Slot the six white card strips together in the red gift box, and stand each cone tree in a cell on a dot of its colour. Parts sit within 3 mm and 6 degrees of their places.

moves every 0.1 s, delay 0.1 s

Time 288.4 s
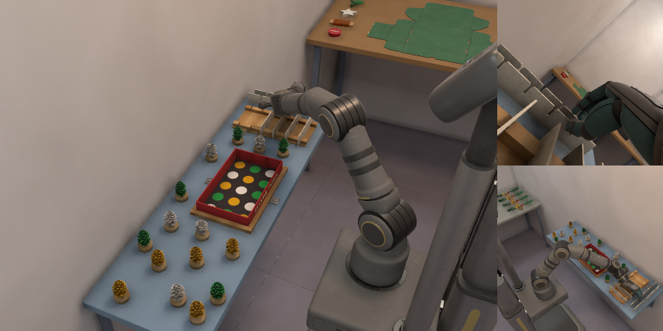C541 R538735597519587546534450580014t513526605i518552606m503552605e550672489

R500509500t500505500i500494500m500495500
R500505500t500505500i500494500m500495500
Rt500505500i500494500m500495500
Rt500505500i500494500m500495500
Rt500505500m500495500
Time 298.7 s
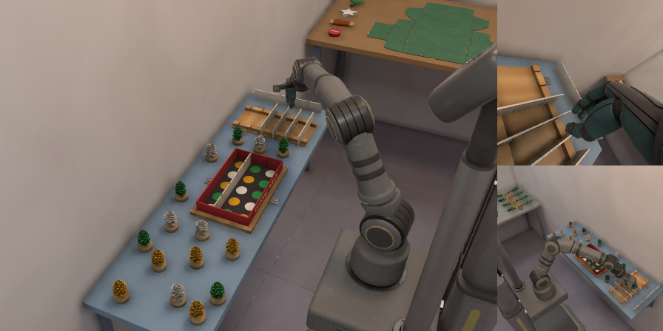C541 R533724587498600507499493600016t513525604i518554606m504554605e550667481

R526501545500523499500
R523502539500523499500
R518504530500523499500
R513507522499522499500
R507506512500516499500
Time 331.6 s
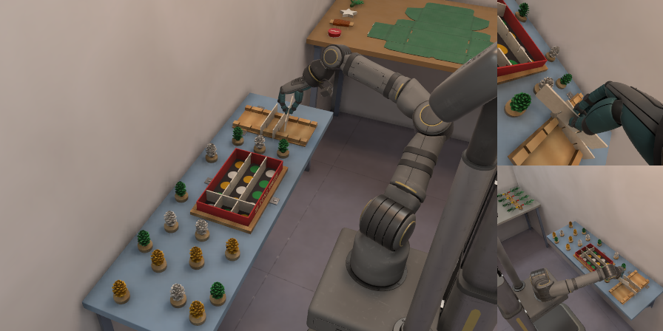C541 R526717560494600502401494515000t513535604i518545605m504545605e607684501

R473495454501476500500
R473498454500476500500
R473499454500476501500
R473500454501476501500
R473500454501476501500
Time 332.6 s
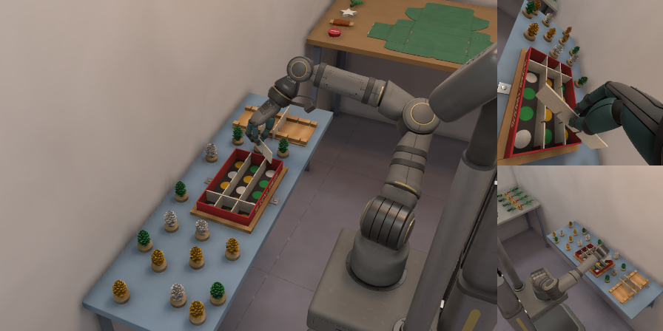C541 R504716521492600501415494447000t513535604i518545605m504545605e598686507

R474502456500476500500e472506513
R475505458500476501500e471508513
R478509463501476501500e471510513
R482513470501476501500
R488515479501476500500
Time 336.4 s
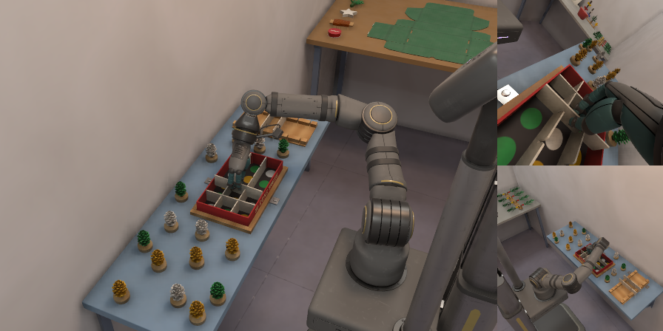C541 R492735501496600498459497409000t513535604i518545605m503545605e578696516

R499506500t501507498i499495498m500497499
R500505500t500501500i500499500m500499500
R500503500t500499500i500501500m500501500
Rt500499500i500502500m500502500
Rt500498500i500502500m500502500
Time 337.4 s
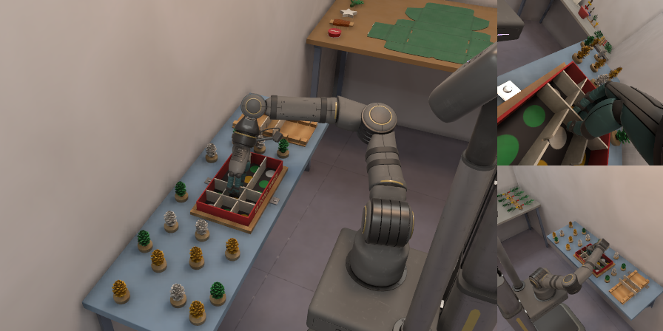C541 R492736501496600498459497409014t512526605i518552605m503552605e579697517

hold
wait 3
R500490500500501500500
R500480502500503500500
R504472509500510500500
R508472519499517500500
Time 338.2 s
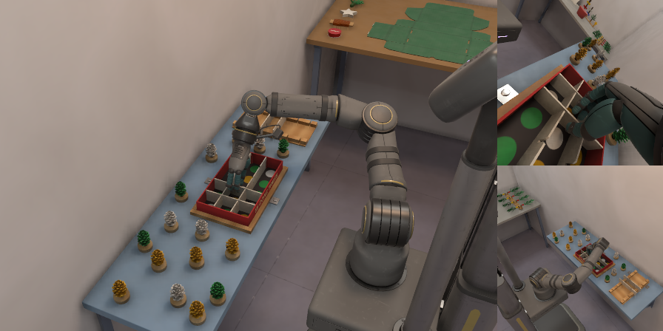C541 R492731502496600499456497410015t512526604i518553605m503553605e579695516

R513479531499522500500
R517486540499524500500
R519493545499524500500
R520497548499524500500
R521499548500524500500
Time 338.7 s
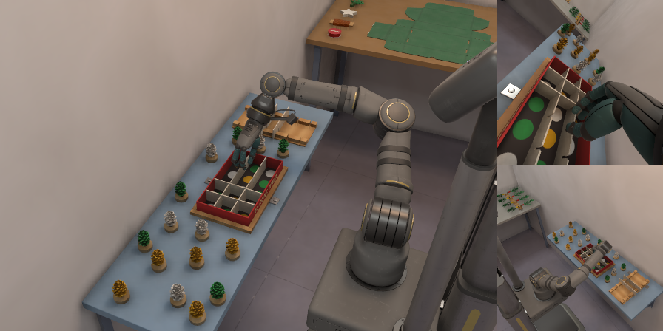C541 R499725517495600498429496430015t512526604i518553605m503553605e590691513

R521499549500524500500e522501494
R521499548500524501500
R521500549500524500500
R520500549500524500500
R520499548500524500500
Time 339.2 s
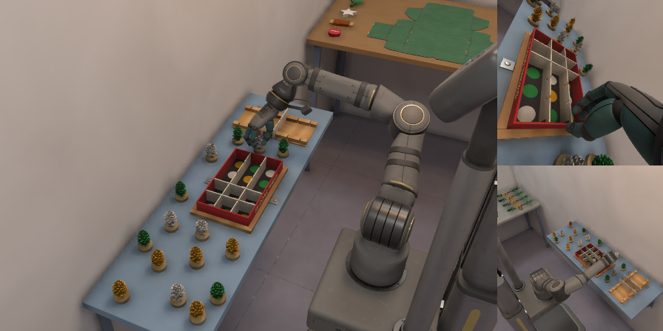C541 R508725538495600500409495458015t512526604i518553605m503553605e598691510

R520499548500524500500
R521499548500524500500
R521499549500524500500
R520500548499524500500
R519499546500524501500
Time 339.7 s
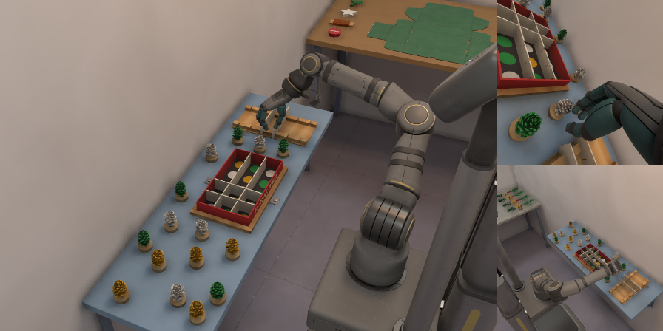C541 R516725558494600501400494492015t512526604i518553605m503553605e600690509

R518500543500524500500
R516499539500524500500
R514499533500524500500
R511499527500524500500
R508500520500523500500
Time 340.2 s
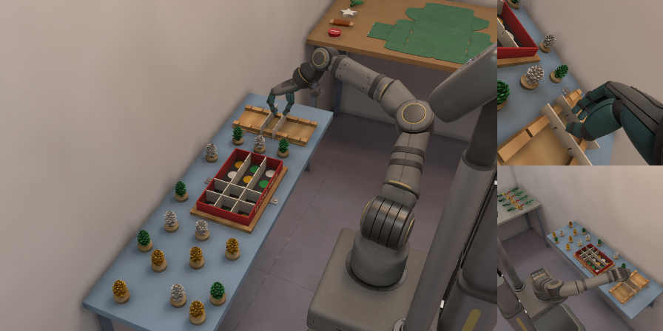C541 R523725574494600502404494527015t512526604i518553605m503553605e599688508

R505500513500517500500
R502500506
hold
hold
hold
hold
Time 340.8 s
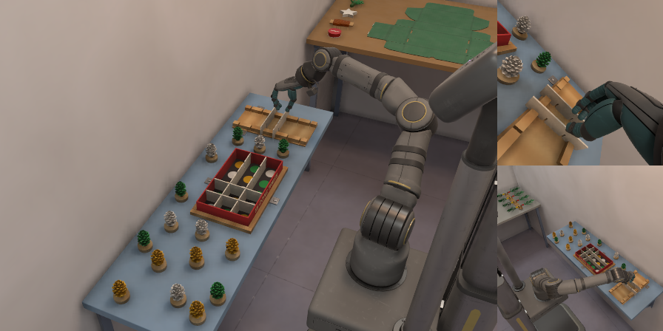C541 R525725577495600502409494541015t512526604i518553605m503553605e599686506

hold
R498500499
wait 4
R500509500
R500518499
R500525499
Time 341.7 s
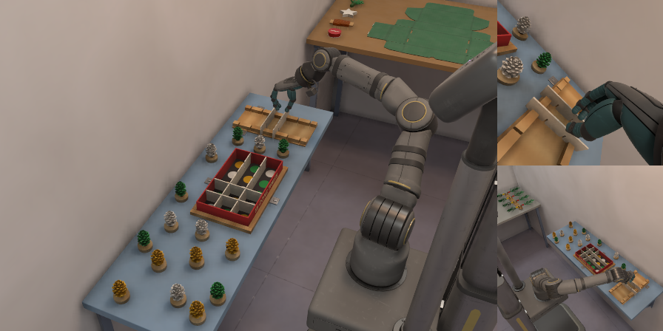C541 R524726577495600502409494541015t512526604i518553605m503553605e600686506

R499525499
R499521500
R499516500t500503500i500498500m500498500
R499510500t500505500i500496500m500495500
Rt500505500i500496500
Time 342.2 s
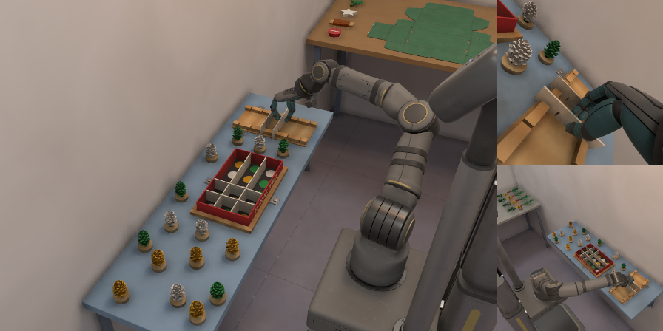C541 R524735577495600502409494541013t512527605i518552605m503552605e601688507

R500502500t500505500i500495500m500495500
Rt500505500i500495500m500495500
Rt500505500i500495500m500495500
Rt500505500i500495500m501499500
Rt500502499i500498499m501499499
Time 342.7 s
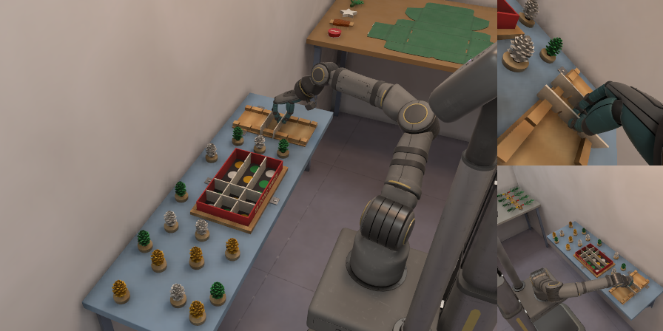C541 R524736577495600502409494541000t513533605i518546606m503546606e601689507

Rt501507497i499496498m501497498
Rt501511495i499493496m500495497
Rt502512495i499491497
Ri499492497m500495498
hold
R499495500
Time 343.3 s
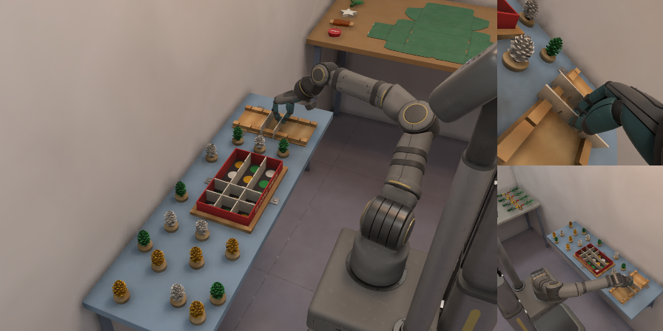C541 R524736577495600502409494541000t513535604i517545605m503546605e601689507

R499486500
R499475498500499500500
R497464494500497500500
R494462486500493500500
R490465478501486500500
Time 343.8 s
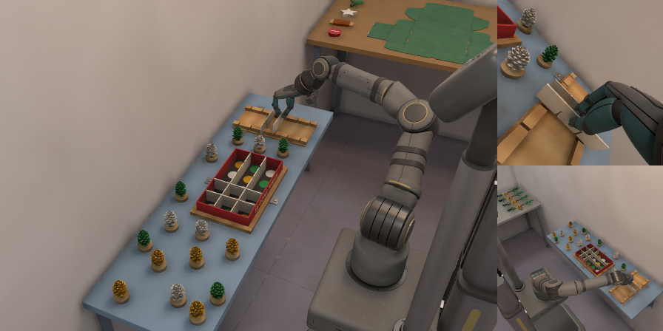C541 R524726575495600502408494538000t513535604i517545605m503545605e600686506

R487474469501480500500
R484481464501477500500
R483488460501476500500
R482493459501476501500
R482497458501476501500
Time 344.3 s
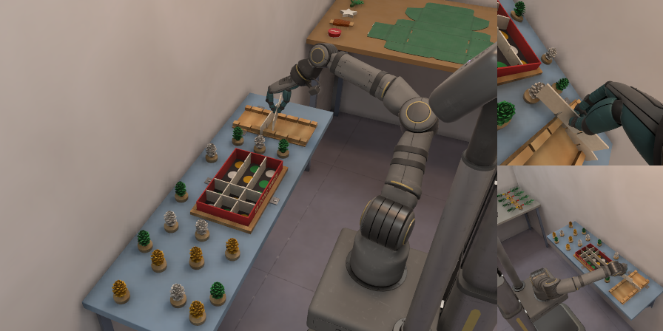C541 R518718562494600502401494511000t513535604i517545605m503545605e601685505

R482499458500476500500
R482499458501476500500
R482499458500476500500
R482500458501476500500
R481500458501476500500
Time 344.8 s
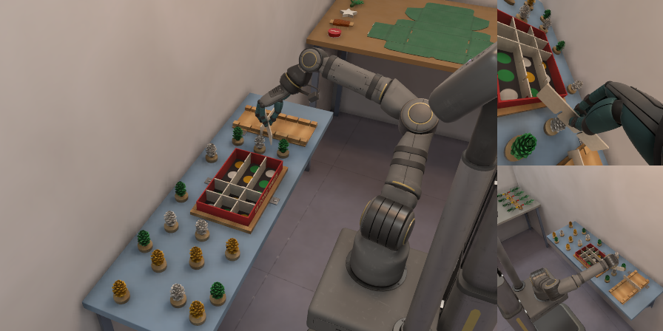C541 R510718543492600501404493473000t513535604i517545605m503545605e600687507

R482500458501476500500
R481500458500476501500
R482500459500476501500t501511495
R482500459501476500500e483507510
R483501461501476500500
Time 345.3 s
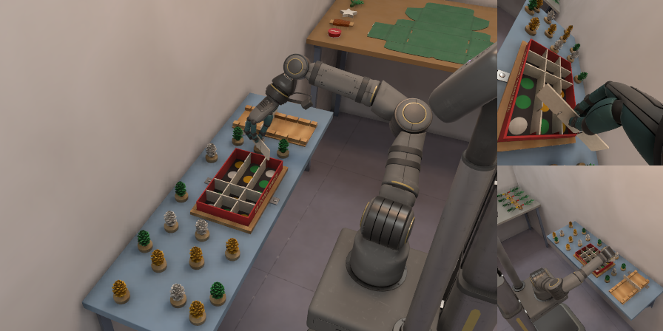C541 R503718527491600500417493445000t513535604i517545605m503545605e595689510

R485503465501476500500
R487506470501476500500
R489509476501476500500
R492511482500476500500
R494512489500476500500
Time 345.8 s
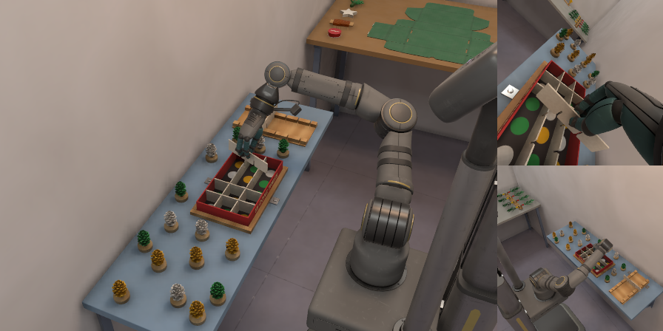C541 R498720514492600499441495419000t513535603i517545605m503545605e586692514

R497510494500480500500
hold
hold
hold
hold
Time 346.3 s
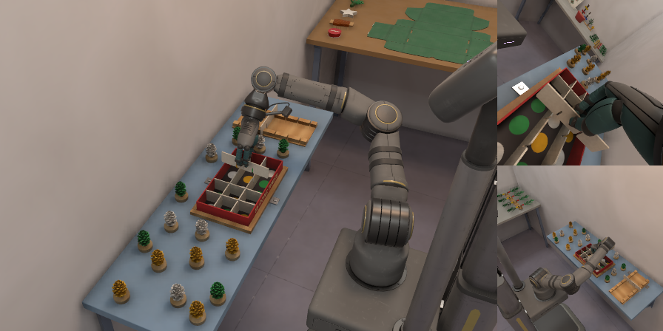C541 R497723511492600498459495409000t513535603i517545605m503545605e581695516

R500501500500499501500
R500504501498498502500
R500506501497496502500
R500507502496496502500t500511496i500492496
R500507501
R500507501
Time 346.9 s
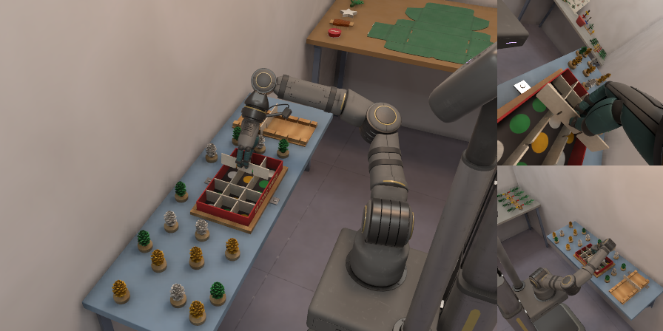C541 R497725512490599494463491408000t512535604i517545605m503545605e581698517

R500507500
R501506500e503497499
R502505500e502494498
Re502493497
R500502500499500498500
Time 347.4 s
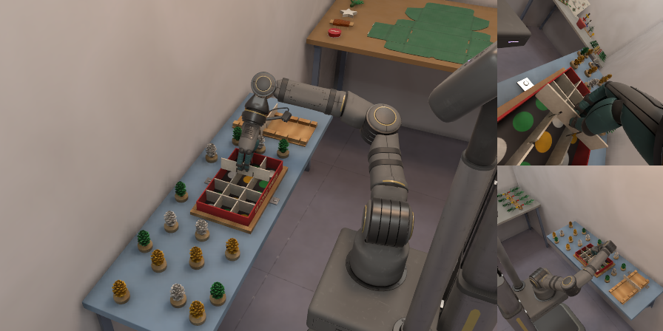C541 R497728512490599493464490407000t512535604i518545604m503545605e582697516

R499503500498500496500
R498503500497500495500
R498504500498500495500
R498504501
R499506501
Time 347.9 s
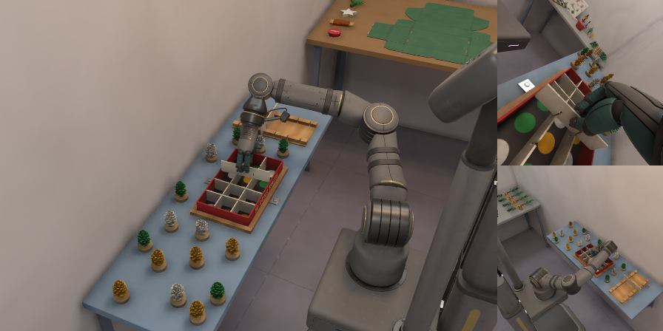C541 R497729512495599490463489408000t512535604i518545604m503545605e579697517

R499506501
R500507500
R500507500
R500508500t502511496i500493498
R500508500
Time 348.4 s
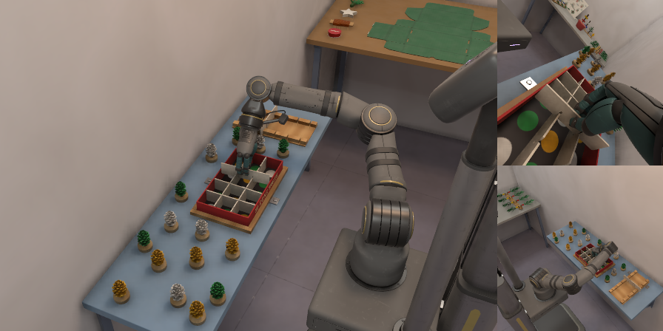C541 R497732512496599491463490408000t512535604i518545605m503545605e579698517

R500508500
R499507500
R499507500
R499508500
R500508500i499493497
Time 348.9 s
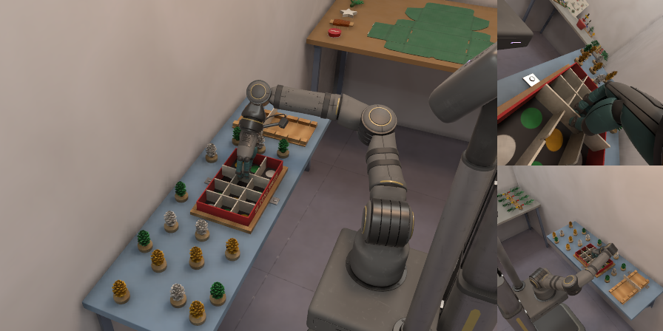C541 R497735512496599491463490408000t513535604i519545605m503545605e579699517

R500506500t500505498i499497498m500498499
Rt500499500i500501500m500500499
Rm500501500
Rt500498500i500502500m500502500
Rt500498500i500502500m500502500
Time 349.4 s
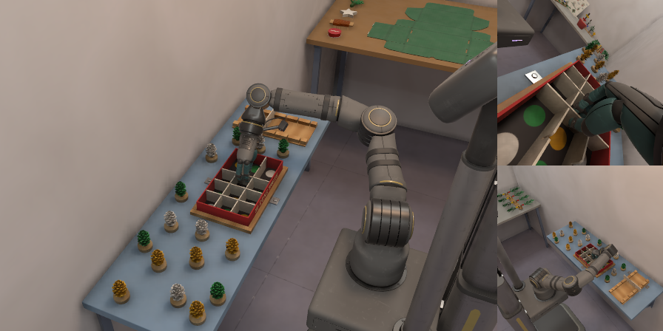C541 R497737512496599491463490408001t513533604i519547605m503547605e579699518

Rt500497500i500504500m500504500
Rt500494500i500506500m500506500
hold
Rt500495500i499504500
hold
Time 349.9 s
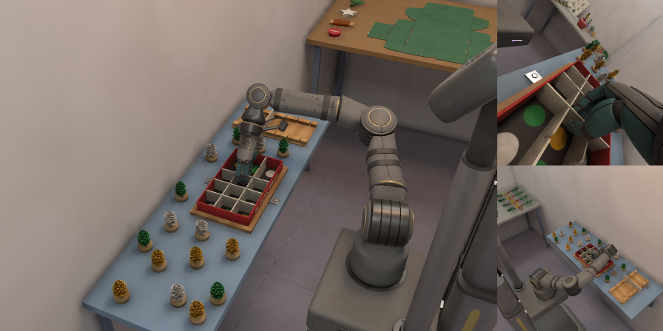C541 R497737512496599491463490408014t513527604i519553605m503553605e579699518

Rm500501500
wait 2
R500498500
R500490500500501500500
R500480502500503500500
R502474508500510500500
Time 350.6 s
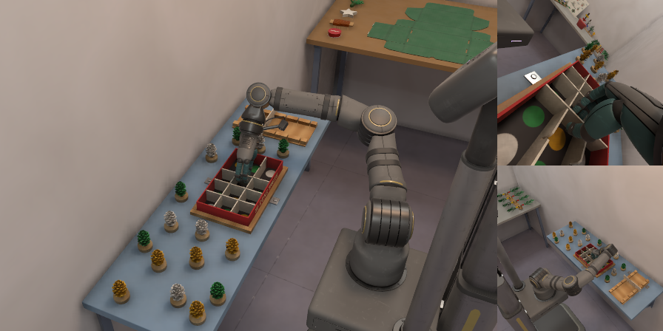C541 R497733512495599491461490408016t513525604i518554605m503554605e579698517

R504474516500517500500
R507479527500522499500
R509485536500524499500
R511492542500525499500
R512496545500525499500
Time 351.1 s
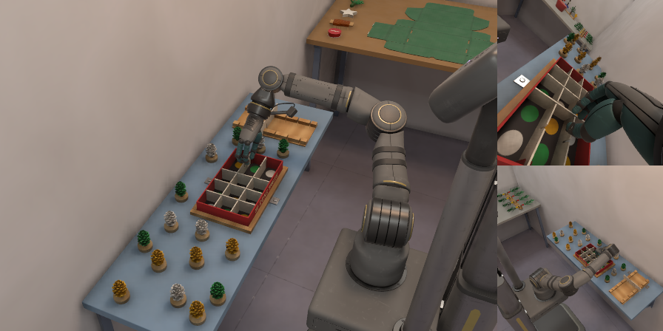C541 R499726523494600492437490423016t513525604i518554605m503554605e585694515

R512498545500525499500
R511499545500525499500
R511500545501525499500
R511499545501525500500
R512500546501525500500
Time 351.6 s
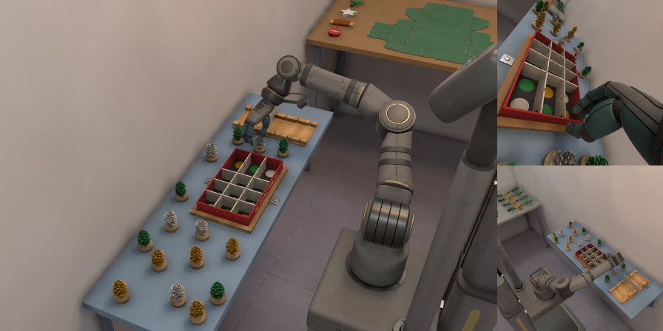C541 R504725542493600495414491450016t513525604i518554605m503554605e590693513

R512499545501524500500
R512500545500524499500
R511499545500525499500
R511499545500525499500
R511499544501525499500
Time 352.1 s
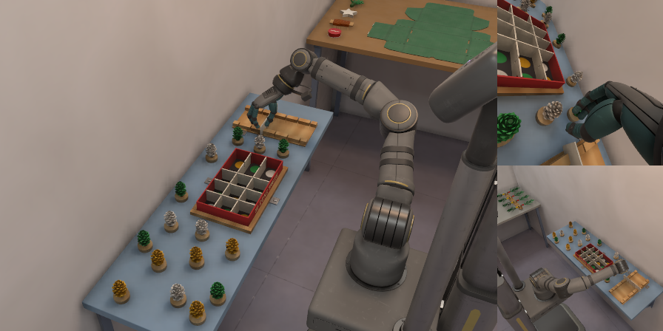C541 R509725561492600497402492484016t513525604i518554605m503554605e591692513

R510499541501525499500
R509499538501525499500
R508499533501525499500
R507500529501524499500
R506500523501524499500
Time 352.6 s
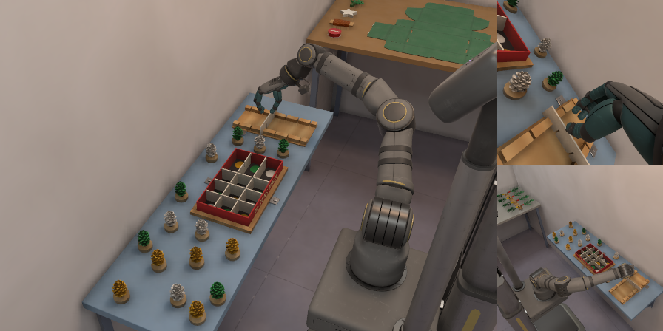C541 R514725578494600501403494523016t513525604i518554605m503554605e589690512

R504500518501523499500
R502499511501517500500
hold
R500499502500503500500
hold
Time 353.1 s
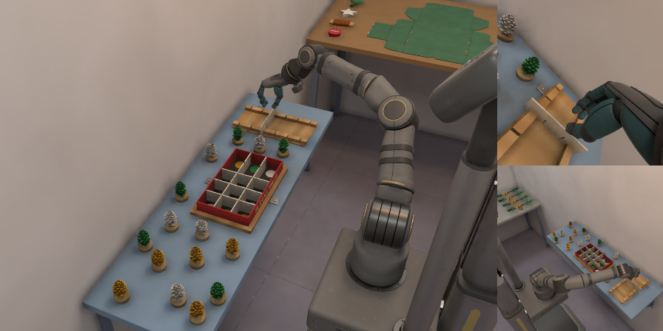C541 R515725582494600503409493540016t513525604i518554605m503554605e589687510

hold
hold
R499509499
R499519498
R499526498
